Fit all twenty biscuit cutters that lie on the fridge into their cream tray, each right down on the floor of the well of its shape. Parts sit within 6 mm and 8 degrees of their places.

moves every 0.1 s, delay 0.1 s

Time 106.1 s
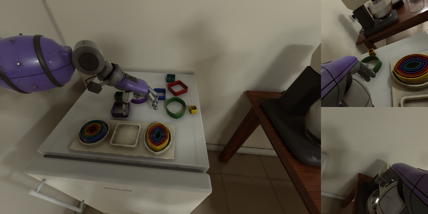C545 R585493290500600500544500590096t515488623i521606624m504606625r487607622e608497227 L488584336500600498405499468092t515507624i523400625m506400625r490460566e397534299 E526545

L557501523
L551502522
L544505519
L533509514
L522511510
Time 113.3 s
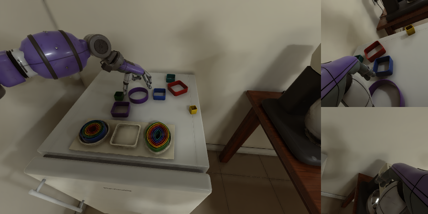C545 R585493290500600500544500590096t515488623i521606624m504606625r487607622e608497227 L475587367500600500412500453096t515509624i524397625m507397625r490460566e402536304 E526545

L500519500500499500500
L500518500t500494500i500504500m500505500
L500509500t500496500i500504500m500505500
L500503500t499500500i500501500m499500500
Lt500495501i500501500m500501500r500500499
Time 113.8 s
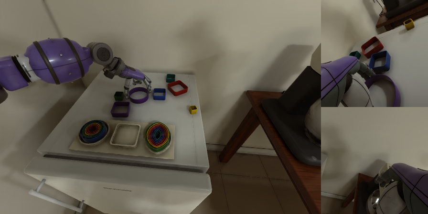C545 R585493290500600500544500590096t515488623i521606624m504606625r487607622e608497227 L475593367500600500412500452086t515503624i524402625m506402625r490460566e403538304 E526545

Lt500490502i500503501m500503500r500500497
L500499500
L500490500t500491501i500505501m500505500r500500497
L500480499r500500497
L497473495500501500500i499505501
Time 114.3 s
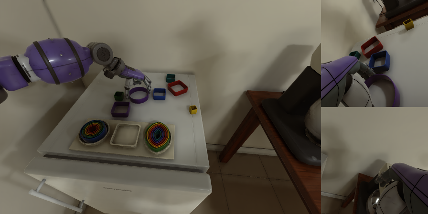C545 R585493290500600500544500590096t515488623i521606624m504606625r487607622e608497227 L475591367500600500412500452085t515501625i524402626m506402625r490460562e402537304 E526545

L493473490r500500497
L488478481500502500500
L482488471500503500500r500499497
L476495462500504500500
L471498455499505500500
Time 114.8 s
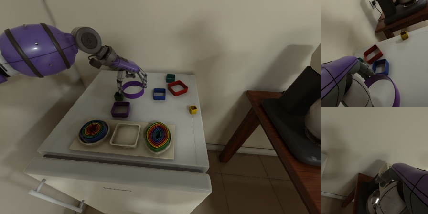C545 R585493290500600500544500590096t515488623i521606624m504606625r487607622e608497227 L468581357500600501411500455085t515502625i524402626m506402625r490459558e392532294 E526545

L470500452499505500500t501491501r500499499
L470501452499505500500
L470501453499505500500e476484451
L470500453499505500500r500498499e480485449
L473501458499504499500e486488453
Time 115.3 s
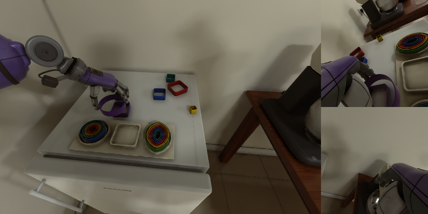C545 R585493290500600500544500590096t515488623i521606624m504606625r487607622e608497227 L453580333500600501407500463085t516502625i524402626m506402625r490458556e379524269 E526545

L476503463499504500500
L482504472499503500500
L488505481499502500500
L494504491
L498502497
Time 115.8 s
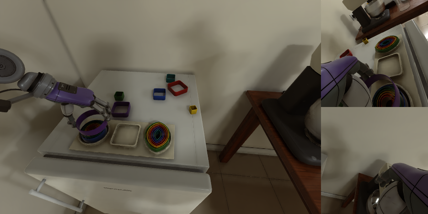C545 R585493290500600500544500590096t515488623i521606624m504606625r487607622e608497227 L443582317500600500405500468085t516502625i524402626m506402625r490456555e376520254 E526545

L500500500
hold
L500500500
L499503499
L498507499t499491501
L498511499
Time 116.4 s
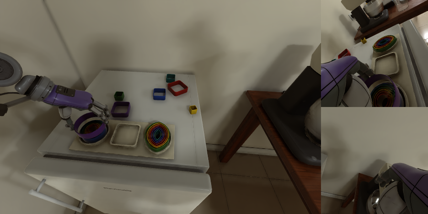C545 R585493290500600500544500590096t515488623i521606624m504606625r487607622e608497227 L442584317500600500405500468085t515502625i524402626m506402625r490456555e376520254 E526545

L499515500
L500515500
L500515500
L500511500
L500507500
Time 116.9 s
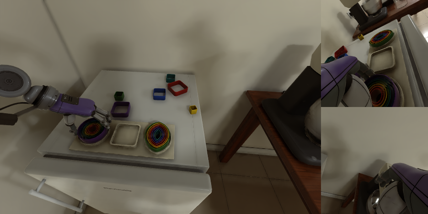C545 R585493290500600500544500590096t515488623i521606624m504606625r487607622e608497227 L442591317500600500405500468085t515502625i524402626m506402625r490456555e376520256 E526545

L500503500
L499503500
hold
Lt501491501m501504501
Lt501494501i499503501m500503501
Lt500498500i500501500m500501500
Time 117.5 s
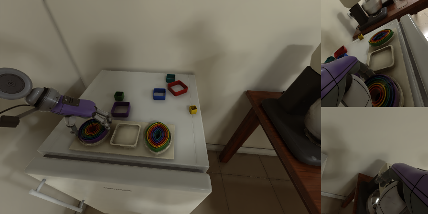C545 R585493290500600500544500590096t515488623i521606624m504606625r487607622e608497227 L442591317501600501405501468085t515502625i524402626m506402625r490456555e376520256 E526545

L500502500t500501500i500499500m500499500
Lt500501500
L500501500t500501500i500498500m500497500
L499498499t500502500i500497500m500496500
L500495500t500505499i500495499m500493500r500501502
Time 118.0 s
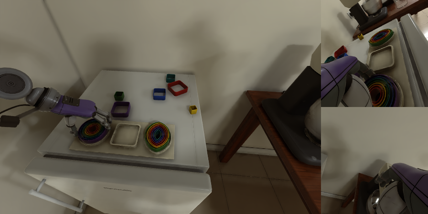C545 R585493290500600500544500590096t515488623i521606624m504606625r487607622e608497227 L442591317500600500405500468089t515504624i524400626m507400624r490456555e376520256 E526545

L500488500m500496500r500502505
L500483500i500499500m500498501r500503506
L500483500t500502500r500502507
L500486500r500501505
L500492500
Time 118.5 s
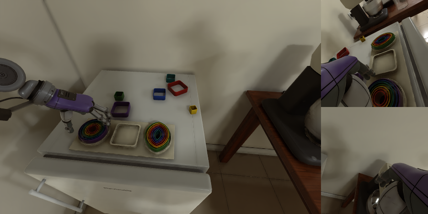C545 R585493290500600500544500590096t515488623i521606624m504606625r487607622e608497227 L442584317500600500405500468096t515510624i524396625m507395625r490460563e376519254 E526545

L500497500r500500502
hold
hold
L505500501t500493501i500506501m500505500
L510500503t500487501i500512501m500511500
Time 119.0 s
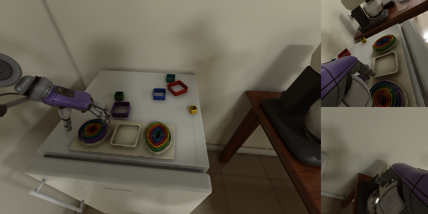C545 R585493290500600500544500590096t515488623i521606624m504606625r487607622e608497227 L443583317500600500405500468096t515508624i524398625m507397625r490460566e376519254 E526545

L518500506500501500500t500488500i500512500m500512500e501507516
L526500508t500490500i500509500m500512500
L535501511500501500500t500490500i500509500m500512500
L540501512500501500500t500488500i500510500m500512500
L542500513t500489500i500509500m500512500
